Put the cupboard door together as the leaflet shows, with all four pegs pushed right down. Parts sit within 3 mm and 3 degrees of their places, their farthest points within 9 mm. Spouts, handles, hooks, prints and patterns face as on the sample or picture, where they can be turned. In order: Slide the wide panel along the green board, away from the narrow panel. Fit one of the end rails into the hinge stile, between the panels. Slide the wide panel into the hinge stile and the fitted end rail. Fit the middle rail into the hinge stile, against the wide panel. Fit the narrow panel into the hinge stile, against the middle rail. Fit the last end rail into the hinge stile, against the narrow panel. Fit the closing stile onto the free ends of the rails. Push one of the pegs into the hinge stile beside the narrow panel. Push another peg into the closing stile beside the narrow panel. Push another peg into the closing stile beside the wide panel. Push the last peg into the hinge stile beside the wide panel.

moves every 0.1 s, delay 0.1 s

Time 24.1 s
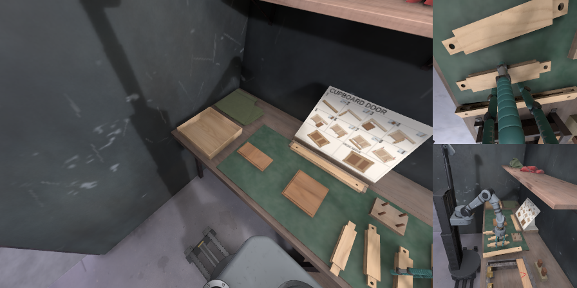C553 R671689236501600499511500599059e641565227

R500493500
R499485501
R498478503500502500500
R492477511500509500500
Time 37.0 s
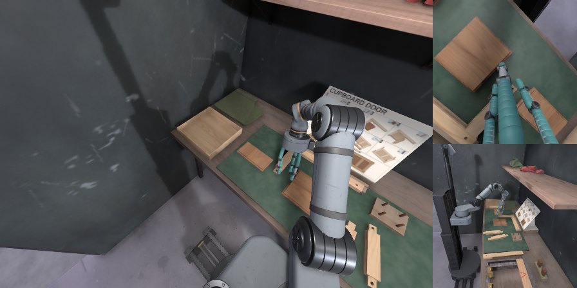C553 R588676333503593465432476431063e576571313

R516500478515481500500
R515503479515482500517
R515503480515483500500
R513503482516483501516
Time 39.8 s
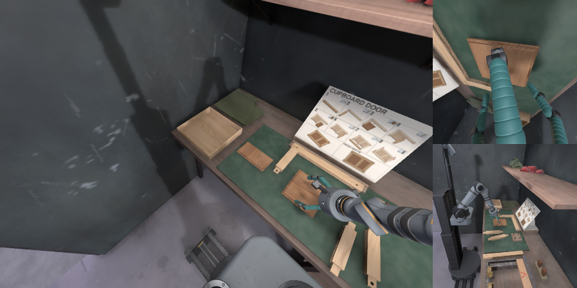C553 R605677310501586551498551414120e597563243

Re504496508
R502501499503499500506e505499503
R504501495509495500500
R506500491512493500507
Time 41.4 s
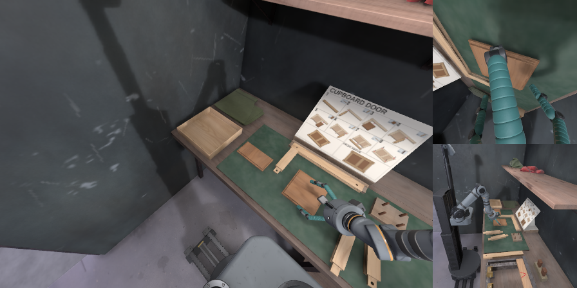C553 R607681307496576565506565424128e603569243

R500513500
R500509502
R500505504
R500502505
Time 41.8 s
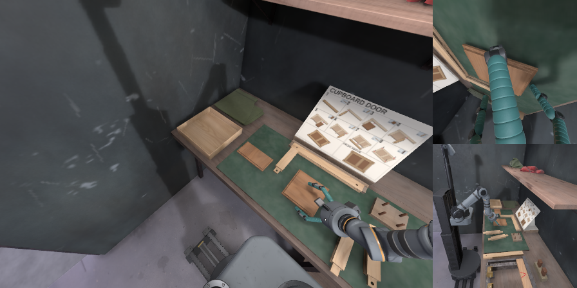C553 R607685307496576565506565424128e604572245

R501500507
R502500511
R504500515
R504500517
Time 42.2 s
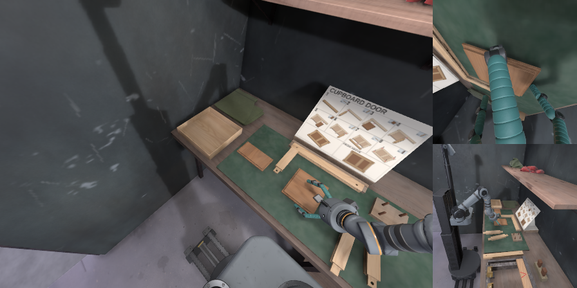C553 R608686312496576565505565424128e605573248

R505500518
R505500517
R505500518
R505500518
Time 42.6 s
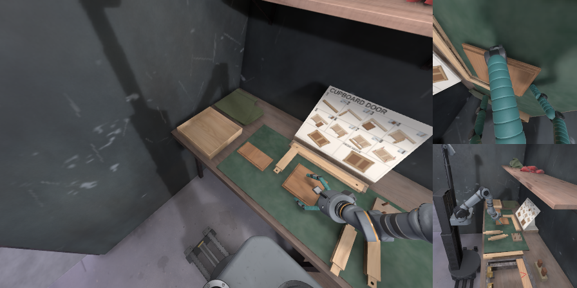C553 R610686320496576565506565424128e606574253

R504500518
R504499518
R505499518
R505500517
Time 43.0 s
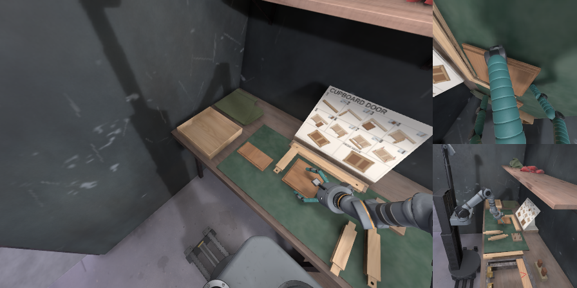C553 R612685327496576565506565424128e607575257

R504500515
R503500511
R502500507
R501500503
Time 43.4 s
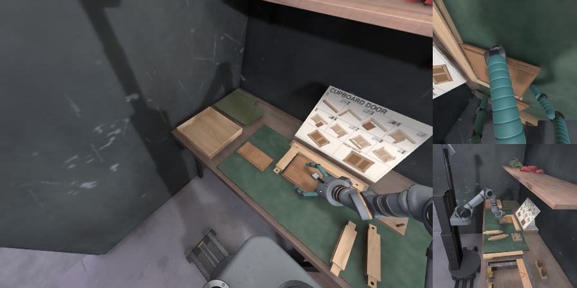C553 R613685332496576565506565424128e608576260

hold
hold
R500500501
R500500503
R500500504
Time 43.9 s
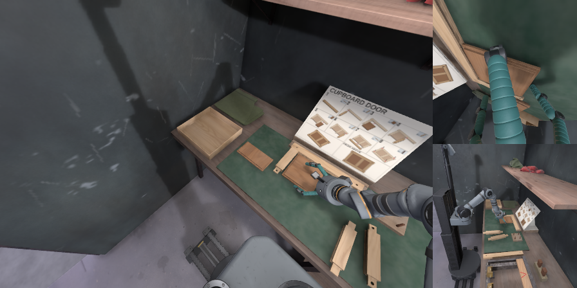C553 R614685333496576565506565424128e608576261

R500500505
R501500506500501500500
R501500506
R501500505
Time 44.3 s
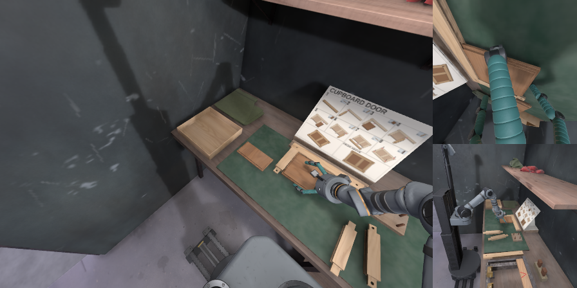C553 R614685335496576565505565424128e608577262

R501500505
R500500505
R500500505
R500500504
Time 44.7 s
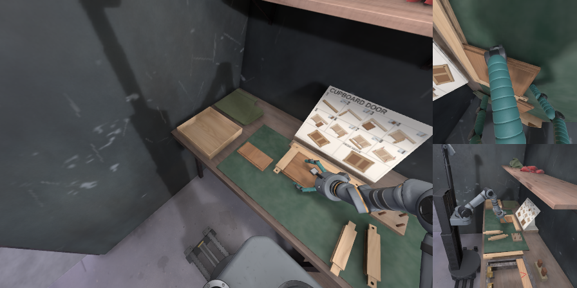C553 R614685337496576565505565424128e608577263

hold
hold
hold
R501498500
R501496498
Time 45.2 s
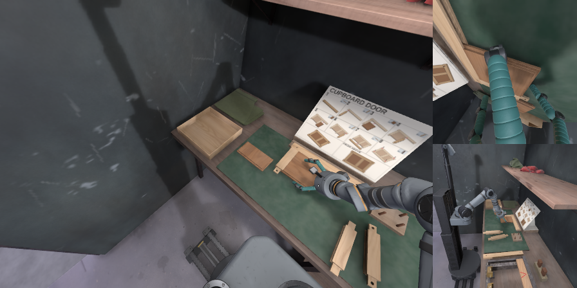C553 R614685337496576565505565424128e608577263

R500489497
R500482494499500500495
R502479487498502500500
R505478479498506501486e494479477
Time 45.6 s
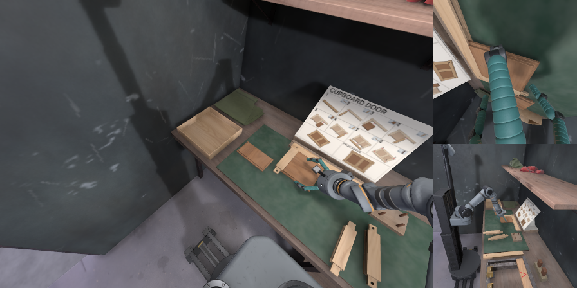C553 R614678334497577564504564423124e607570259

R508481467497510502500e492480468
R510487456496514501485
R511493451495516501500
R511495450496516501482
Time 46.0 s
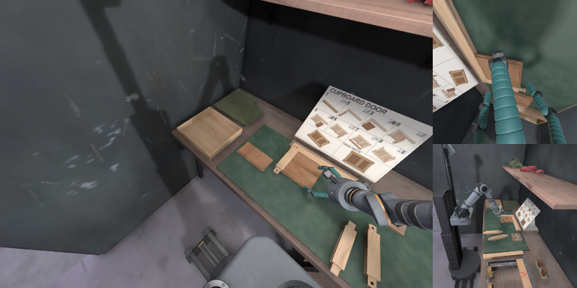C553 R618672317508580559487560421103e602563244

R512498449496516501500
R512501448497516501486
R512503449498517501500e491491476
R512505449498517500483e496490484
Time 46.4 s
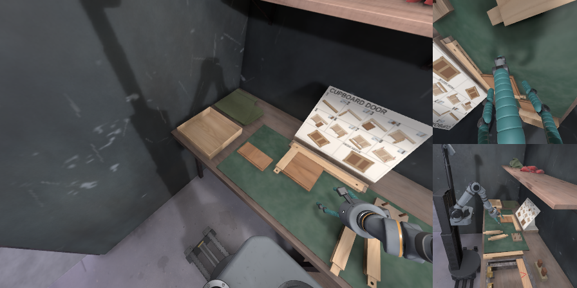C553 R624672294521582553467557425082e596559230

R513507451498516499500e496494486
R513509453498516499489e498498490
R511509457499514499500e501501494
R510509463500512499493
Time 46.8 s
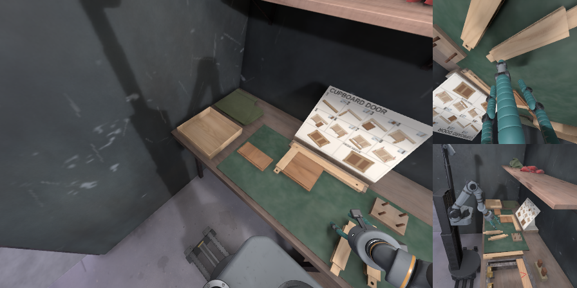C553 R629675274534583545451556434065e595558225

R507507473500509499500
R504505483500506499500
R502502493
hold
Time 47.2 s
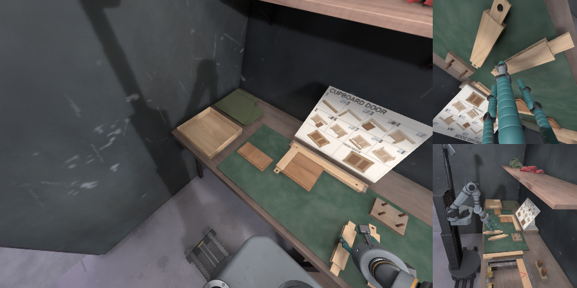C553 R631677265539582542445558439062e596559224

R500500500
hold
R500501500
R500504500
R499507500500500501500
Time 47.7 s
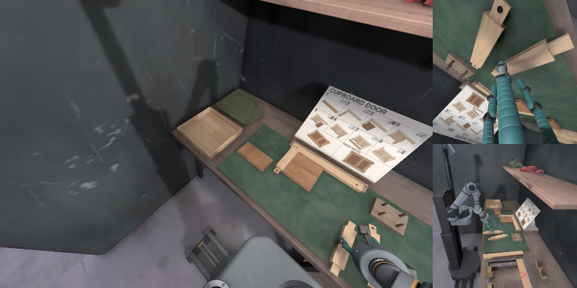C553 R631678265539582542445557439062e596559224

R499511500e508509511
R500514500e510511514
R500514501e508513514
R499513500
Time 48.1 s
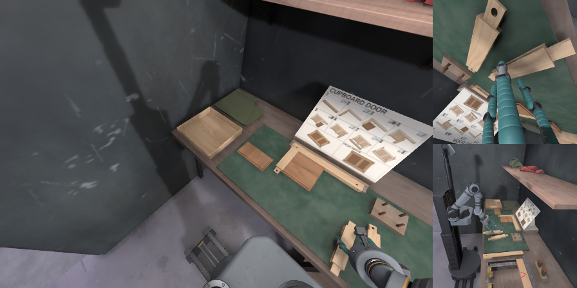C553 R630683265538582542445557439062e599564229

R499508500
R500506500500500500477
hold
hold
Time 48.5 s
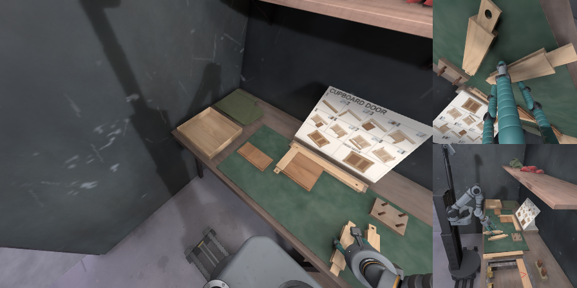C553 R630687265538582542445557439057e600567231

hold
hold
R500500500
hold
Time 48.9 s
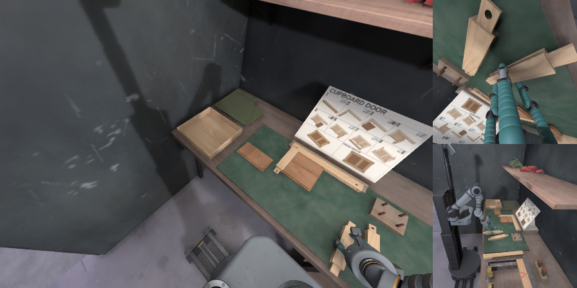C553 R630687265538582542445557439049e600567231

hold
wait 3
R500497500
R500493500
R500485501
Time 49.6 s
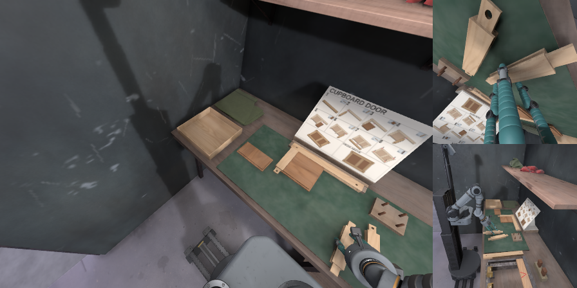C553 R630686265538582542445557439049e600566230

R500478505
R501477516499501500500
R502481529
R502487543500501500500
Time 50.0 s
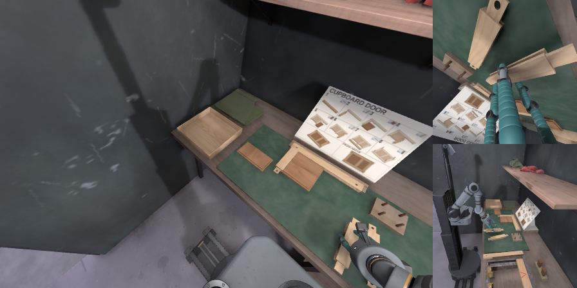C553 R631678268538583542444556439049e597559228

R502493552
R502498554500501499500
R502501554500502499500
R502503553
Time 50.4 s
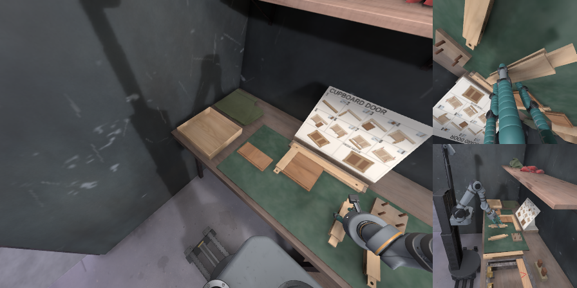C553 R632675292539583540443556440049e597560242

R502506550501501499500
R502508545501501499500
R502508539
R501506529
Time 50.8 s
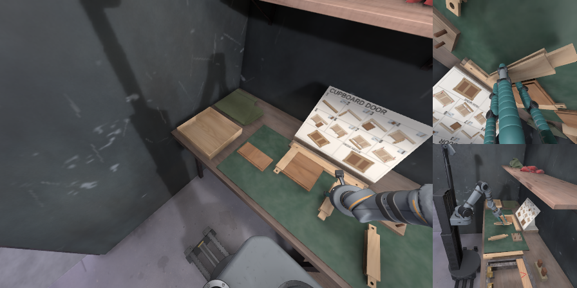C553 R632678313540583540442556441049e599565259

R501503518
R501501507501501500500
hold
hold
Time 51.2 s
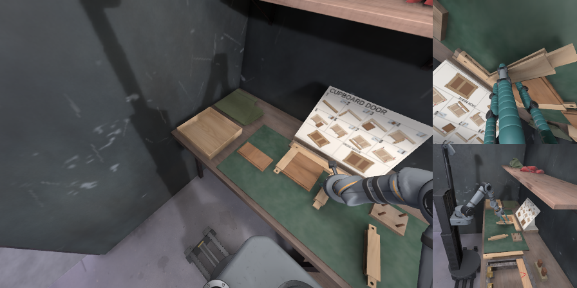C553 R633679320540583540441556442049e599566263

hold
hold
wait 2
R500502501
R500505501500499499500
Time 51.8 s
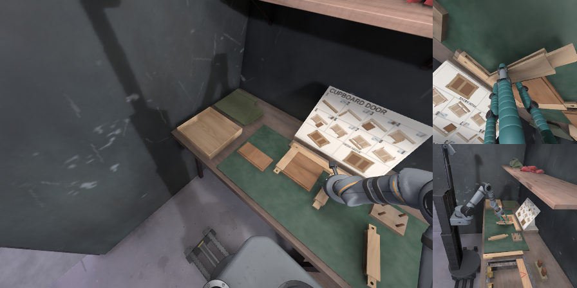C553 R633679320540582540441557442049e599567264

R500509500
R499512500
R500512500
R500511501
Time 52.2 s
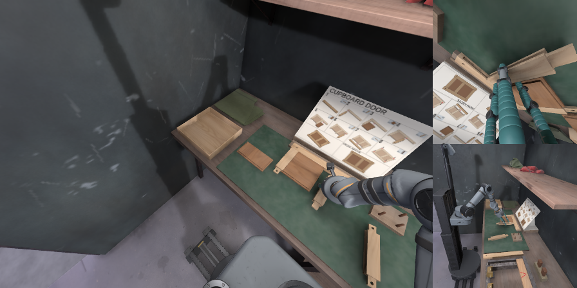C553 R633684321541582540442557441049e599571265

R500507500
R500503500500500500510
hold
hold
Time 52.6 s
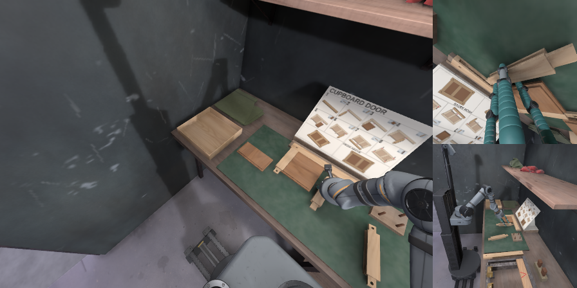C553 R633687321541582540443557441051e599573266

hold
hold
hold
R498499498
R495496495
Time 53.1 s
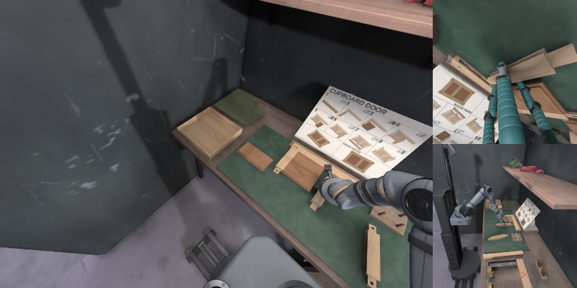C553 R633686320541582540442557441059e599572266

R491493491501500500500
R487492487501500499500
R482493482502500498500
R479496479503500497500
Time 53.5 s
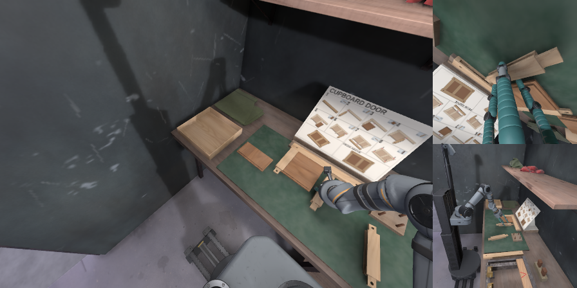C553 R628683316541581541443559442059e594569261

R477498476505500496500
R476500475505500495500
R478502478504500495500
R482505482503500496495
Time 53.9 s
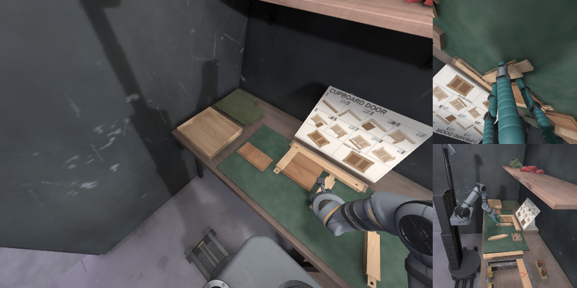C553 R619683307546576547447565446059e585570256

R488507488502501498500e484507505
R494508493501501499485e491506509
R498508498e495507507
R499506499500500500488
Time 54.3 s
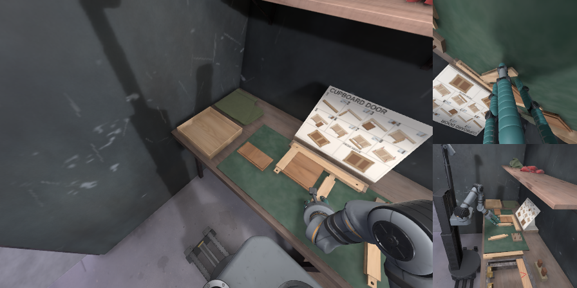C553 R613685301549572549449569449047e577573257

hold
R499502499499500500481
hold
hold
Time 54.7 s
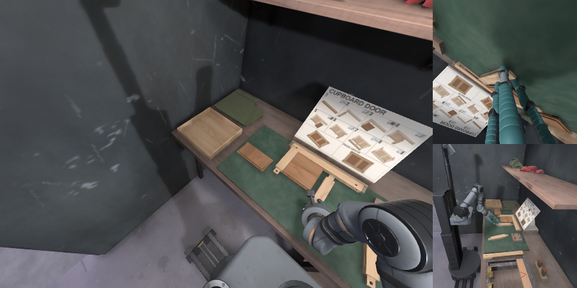C553 R612688301549572549449569449032e577576258

hold
hold
hold
hold
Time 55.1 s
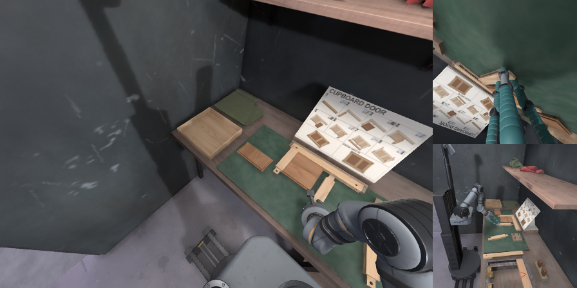C553 R612688301549572549449569449031e577576258

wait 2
R499500501
R497500503
R494500506
R492500508e494501507
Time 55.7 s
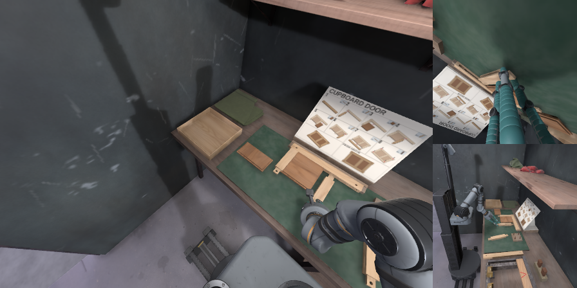C553 R611688302549572549449569449031e576576259

R493500509e495501508
R494500509e496499507
R496499507e497499509
R499500506e499500507
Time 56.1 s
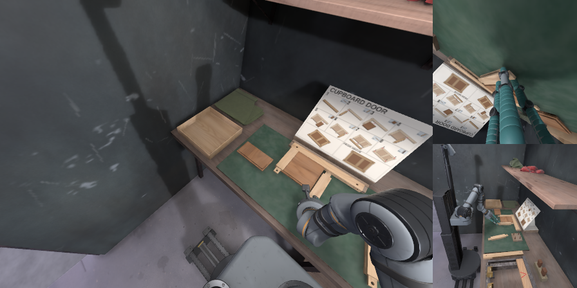C553 R608686305549572548449569449031e574574262

R500500504e500499506
R500500502e499501506
hold
hold
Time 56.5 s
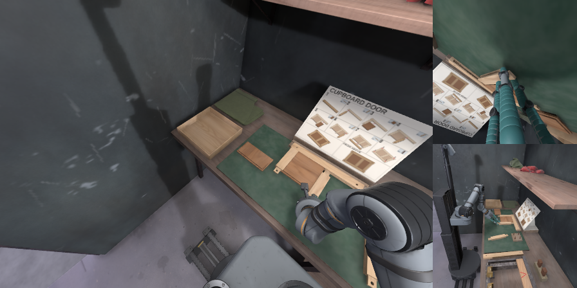C553 R608687307549572549449569449031e574574264

hold
hold
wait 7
R499500501
R499500502
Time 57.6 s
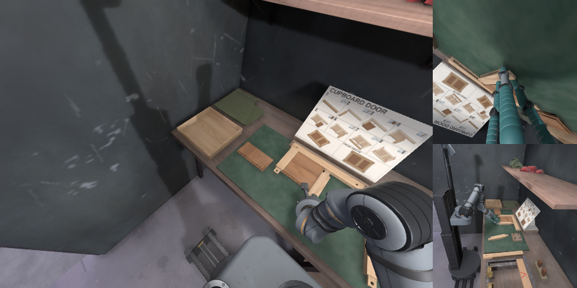C553 R608687307549572549449569449031e574575265

R499499502
R500499503
R502500504501500500500
R503500504
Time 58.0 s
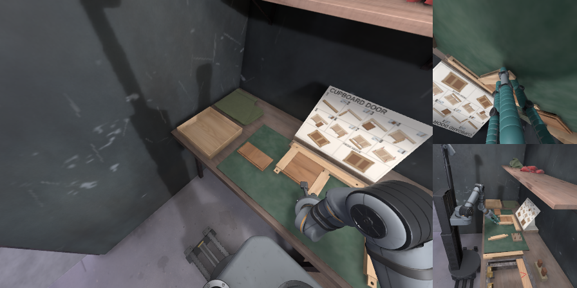C553 R608687308549572549449569449031e574575265

R504499504
R505500505501500499500
R505500505
R504499505
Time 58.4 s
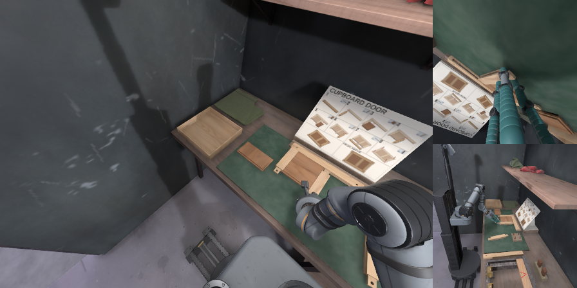C553 R610687309549572549449569449031e575575266

hold
R504500504
hold
hold
hold
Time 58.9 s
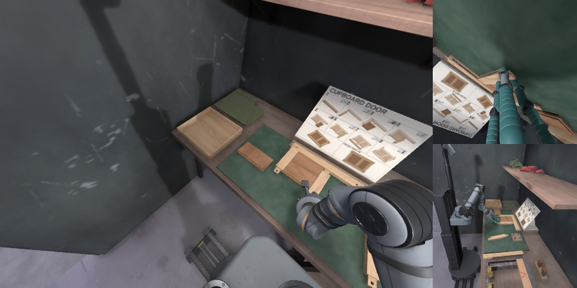C553 R610687309549572549449569449031e576575266

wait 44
R502500503
R501500502
R500500501
R500499500501500499510
hold
hold
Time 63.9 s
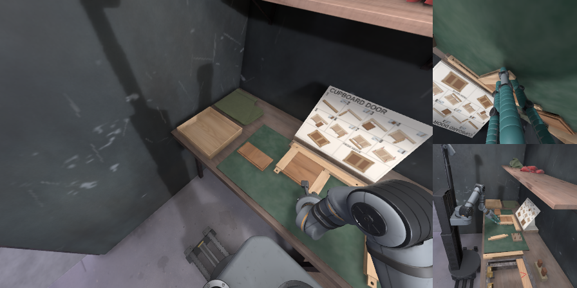C553 R610686309549572549449570449034e575575265

hold
R500499500
R500493500
R500485500
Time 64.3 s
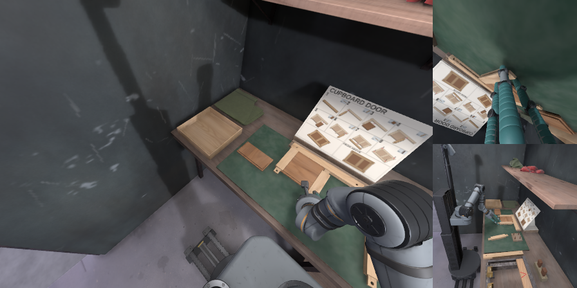C553 R610686309550571549450570449041e575574265

R500479499499499502500
R501477499499498505506
R502484498497497510500
R504493498495496514510
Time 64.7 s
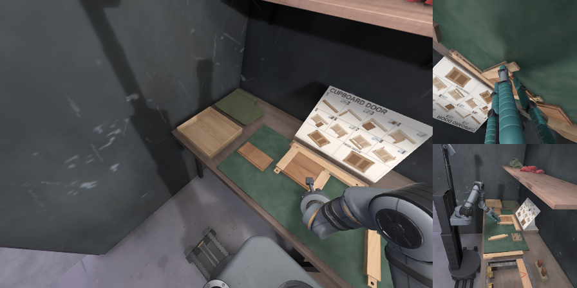C553 R610678309546574550448568448042e578566259

R505498497493496516500
R505500496492496516507
R505501495491496515500
R505501495489496513507
